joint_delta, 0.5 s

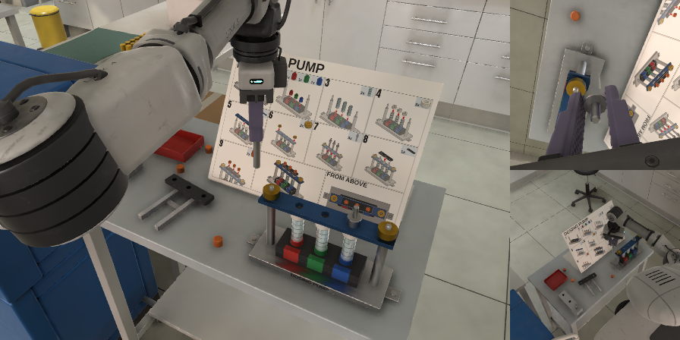R joints 87 102 -80 96 103 -99 69, 645 -316 238, -2 0 -100, 85 52 -1, 21. Torso joints 690. Base. Camera 167 -597 579, 68 41 -61, 50 -86 -1

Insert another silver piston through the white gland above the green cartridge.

R503497481321464482315491 T499
